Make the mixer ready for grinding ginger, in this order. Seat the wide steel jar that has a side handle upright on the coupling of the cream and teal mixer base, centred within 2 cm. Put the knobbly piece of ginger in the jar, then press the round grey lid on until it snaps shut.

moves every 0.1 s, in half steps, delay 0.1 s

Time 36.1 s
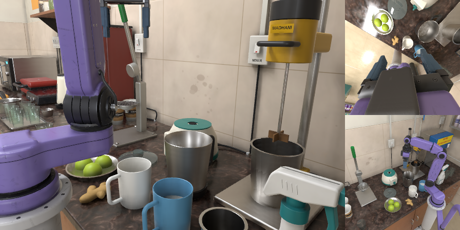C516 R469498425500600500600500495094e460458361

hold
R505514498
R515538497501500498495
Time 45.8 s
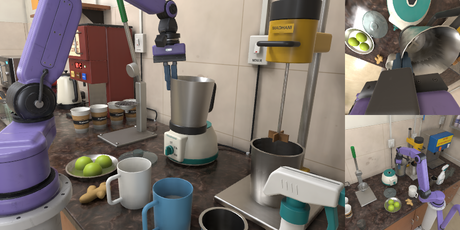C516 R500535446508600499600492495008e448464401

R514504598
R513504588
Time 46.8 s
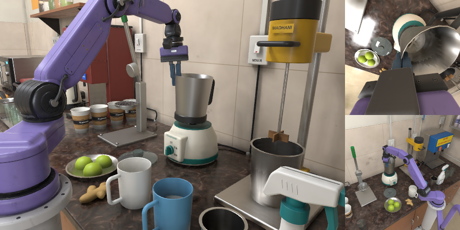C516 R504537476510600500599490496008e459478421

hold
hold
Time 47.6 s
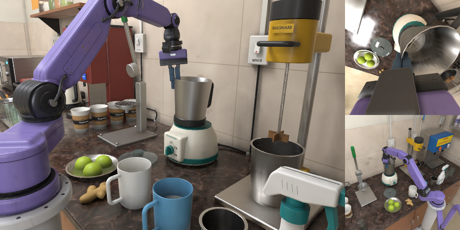C516 R503540477509600500599491496008e459478422

hold
hold
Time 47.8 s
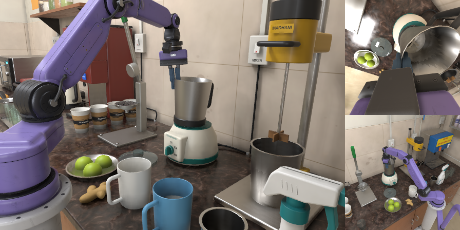C516 R503540477509600500599491496012e459478422

hold
hold
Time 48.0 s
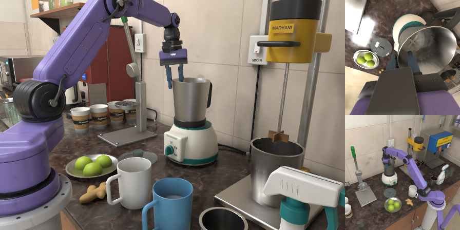C516 R503540477510600500599490496030e459478422

hold
R497472501500500500510
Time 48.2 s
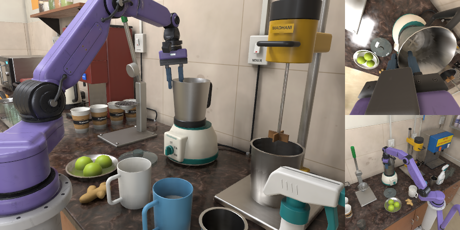C516 R503540477510600500599490496030e459478422

R493444496500502500513
R487438468500508500500
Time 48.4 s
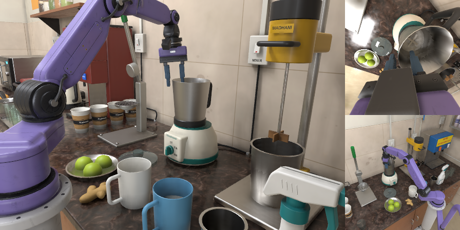C516 R503535477510599500599490496043e459478421

R480448438502516501505
R472474415501524503500
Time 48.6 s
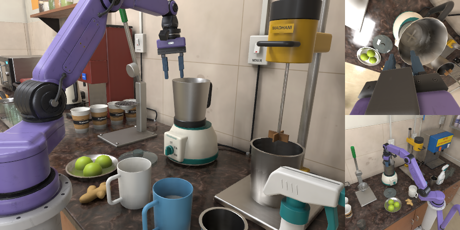C516 R501529472510599500599490492048e457475419

R461502405500530504504
R451524407500530504500
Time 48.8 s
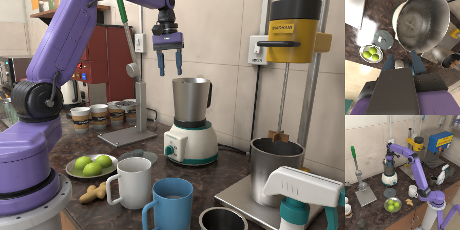C516 R498527462509600499598491482052e453469411

R443536414501528503503
R437546422501524503500
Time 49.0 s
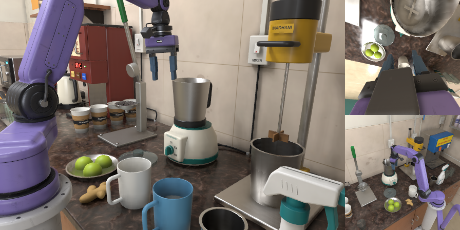C516 R492530452507600499595493471055e446465403

R433552429500522504504
R432554431500524504500
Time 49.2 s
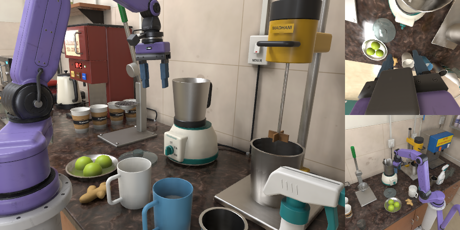C516 R485536444506600499592494462059e440462397

R431554433501526503504
R431554433501526503500
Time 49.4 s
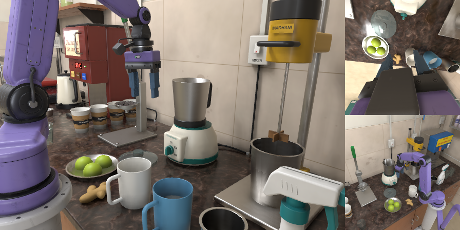C516 R477542436505600499589495454063e434460392

R431554433500526504504
R431554433500526504500
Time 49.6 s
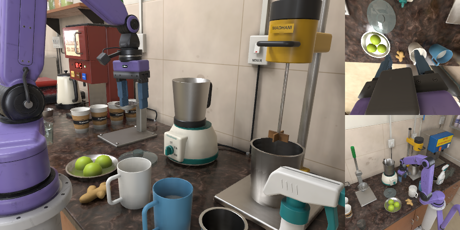C516 R470548429504600499583496445067e429459387

R432556435500526504504
R435564439500526504500
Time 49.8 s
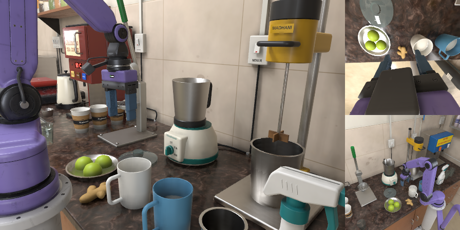C516 R462554422502600499578498437071e424458383

R442572443501526503504e482504495
R452582453501518503500e503510515
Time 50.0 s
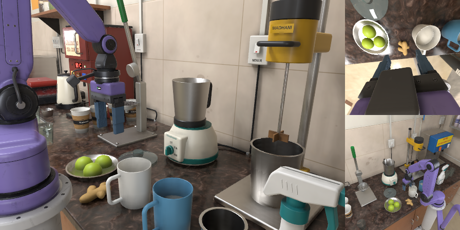C516 R455562415501600500571499429075e422458380

R463594463501508503503e528520533
R474590475500502500500e543530543
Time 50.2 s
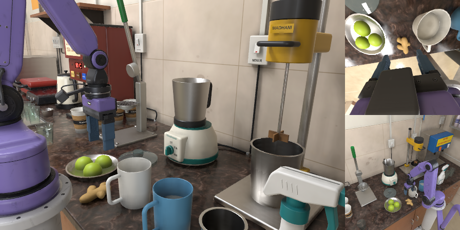C516 R451571410500600500567500425078e422459382

R485580485e548534547
R493564492e543532543
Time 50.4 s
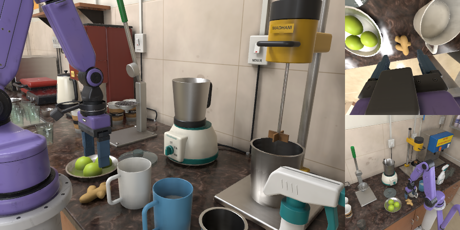C516 R448581408500600500566500425078e426462386

R496546495
R497528496
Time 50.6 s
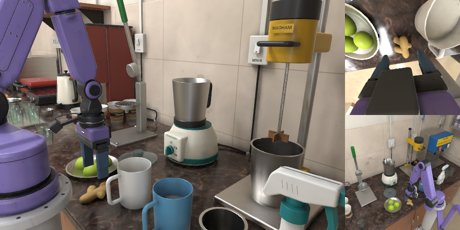C516 R448588407500600500566500425078e432466391

R498518499500500500503
R500510500
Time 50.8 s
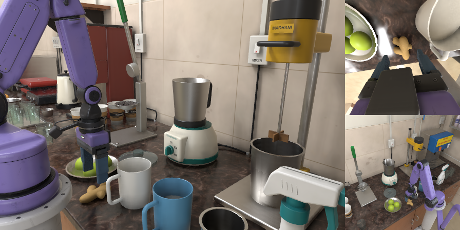C516 R447590407500600500566500425078e434468394

R500504500
hold
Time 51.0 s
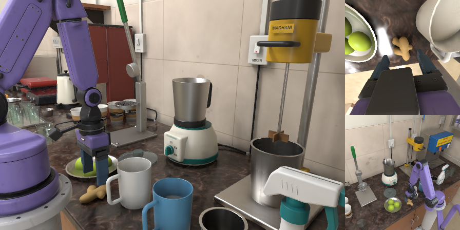C516 R447591407500600500566500425081e435469395

R500500500
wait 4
R499526497500498500497
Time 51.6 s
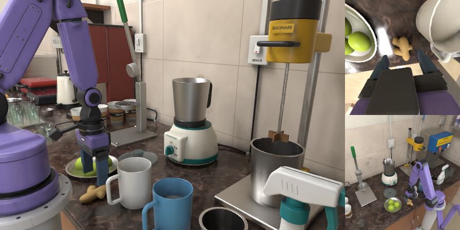C516 R447591407500600500566500425081e435469395

R497552496500496500500
R496556498
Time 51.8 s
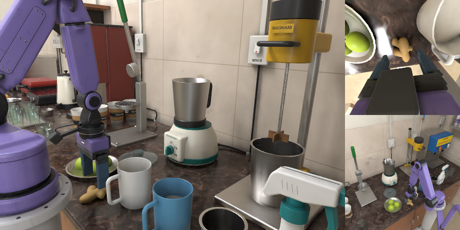C516 R447595407500600500567500426081e437471397

R498544499
R500528500e526524525
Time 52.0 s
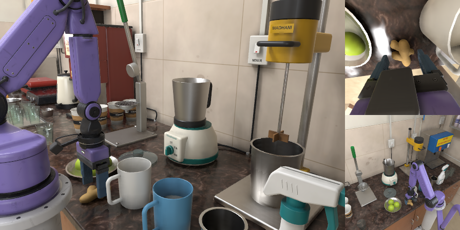C516 R447601407500600500568500426078e442476402

R500512500e518510518
hold
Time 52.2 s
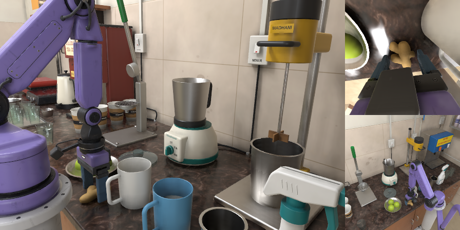C516 R447604407500600500568500426078e444479404

hold
R500500500
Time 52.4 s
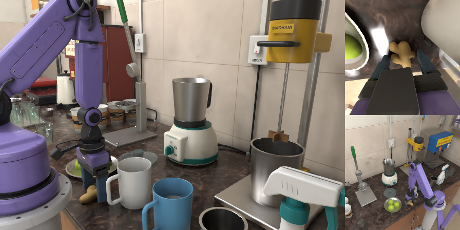C516 R447604407500600500568500426078e445479405

R500500500500500500460
R500500500500500500460
R500500500500500500460
hold
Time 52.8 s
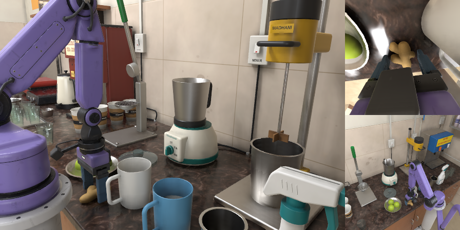C516 R447604407500600500568500426078e445479405

R500500500500500500460
R500500500500500500490
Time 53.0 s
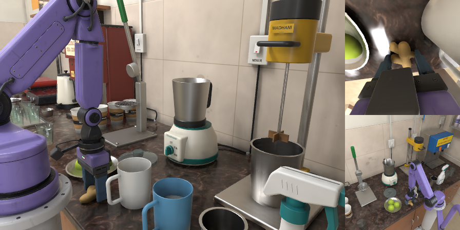C516 R447604407500600500568500426065e445479405

R500500500500500500490
R500500500500500500490
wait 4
R500466500
R500428500e444436444
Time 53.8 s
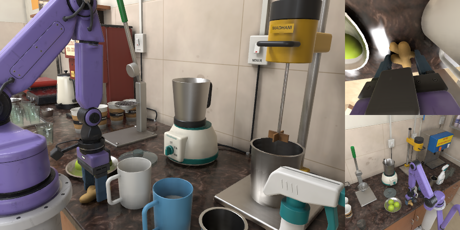C516 R447603407500600500568500426065e445479405

R503404504e422426421
R507396508
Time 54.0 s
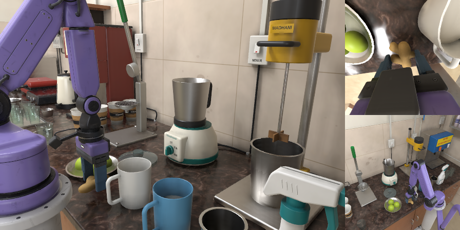C516 R447593407500600500568500426065e440472400

R519396519500498500500
R532398530501496498500
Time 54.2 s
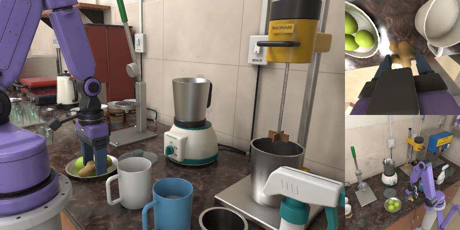C516 R448582408500600500568500427065e430465390

R543406543503494499500
R552416552504494497500
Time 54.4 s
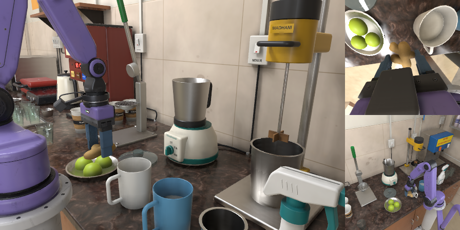C516 R452571412501600501569500428065e424460384

R556420556504492497500
R558420557504492497500
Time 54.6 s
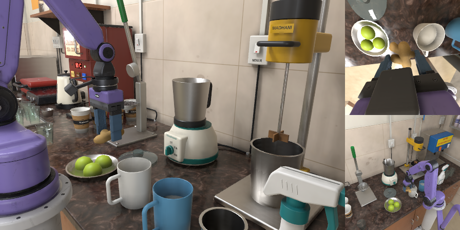C516 R458562417502600502571500430065e421459381

R558420557504494497500
R558420557504494497500
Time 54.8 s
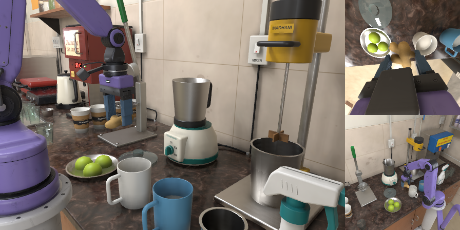C516 R464553424502600503573501432065e422459382

R559424560504492497500
R562428562504492497500
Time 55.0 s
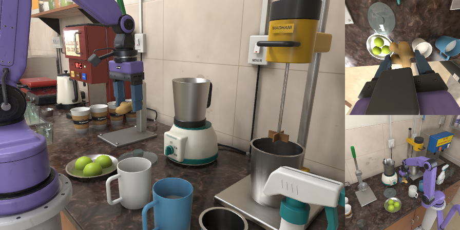C516 R470545430503600505575501434065e424459384

R565434566505492496500
R568444569505492496500
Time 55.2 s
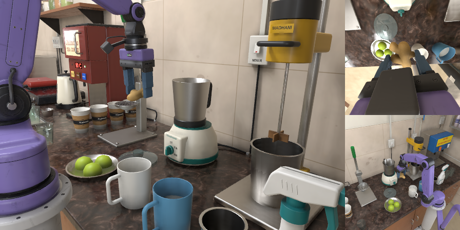C516 R477537437504600506577501436065e428460387

R573456572504492497500
R576464576504492497500
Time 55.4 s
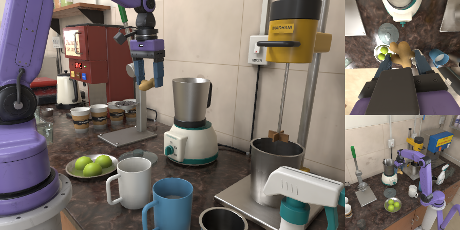C516 R485531444505600507579500438065e433461392

R577476576505494496500
R579486577505494496500
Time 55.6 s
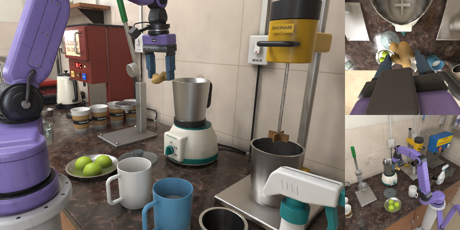C516 R493527453506599508580500441065e441464398

R577494576505492496500
R572498574504494497500
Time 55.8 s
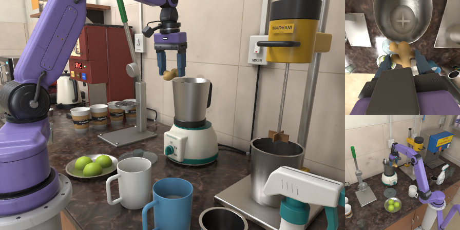C516 R502526461507599510582500443065e449468405

R561502561504496497500
R546502546504496497500
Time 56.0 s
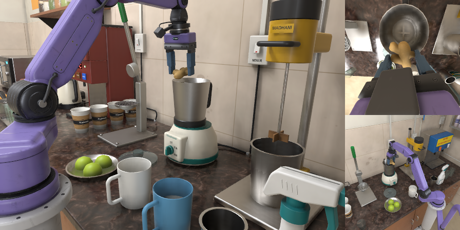C516 R509526469507599510583500444065e457473412

R531500532
R519500519503498499500
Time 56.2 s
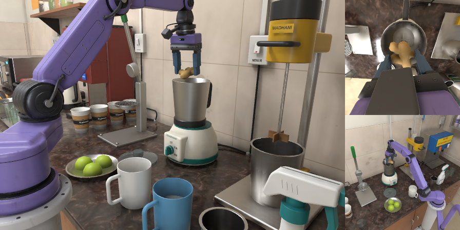C516 R514527473508599512584500446065e463477416

R511500510
hold
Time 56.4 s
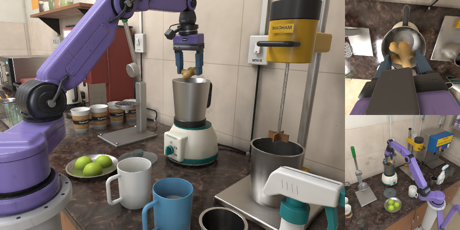C516 R515527475508599512584500446065e465479418

R502500501
hold
hold
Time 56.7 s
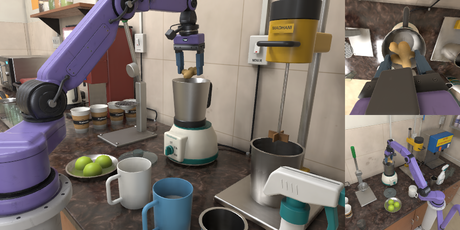C516 R516527475508599513584500446065e466479419

hold
R500522500494500503500
R502548501489500508500e516530522
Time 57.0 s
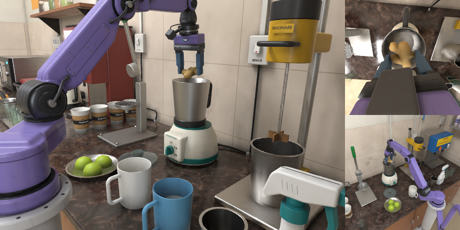C516 R516527475508599512584500446065e466479419

R503570499484500510500
R503580499483500511500
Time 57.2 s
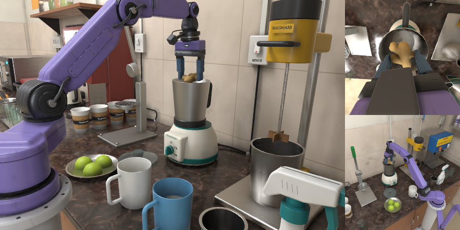C516 R516534475504600507584500446065e468482421

R503576499489500508500
R502562501
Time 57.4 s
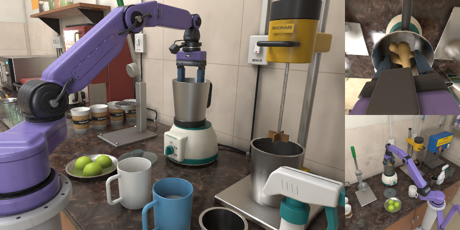C516 R516543475500600501584500446065e471487424

R500544500
R500528500
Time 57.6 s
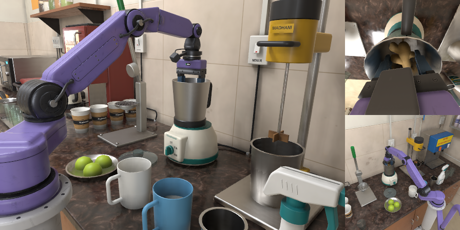C516 R516549475500600500584500446065e471489425

R499514502
R500506500500500500510
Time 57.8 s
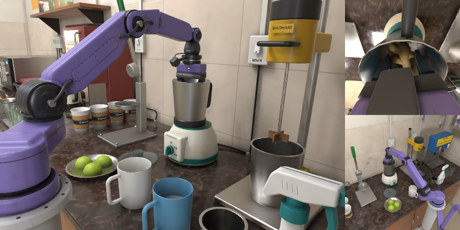C516 R516552475500600500584500446065e471490425

R500502500500500500506
R500500500
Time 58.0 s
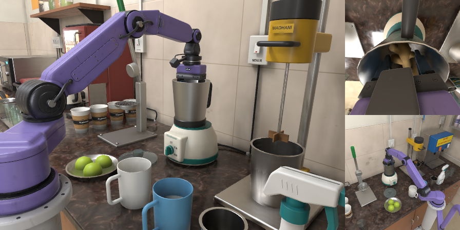C516 R516552475500600500584500446065e471490425

hold
hold
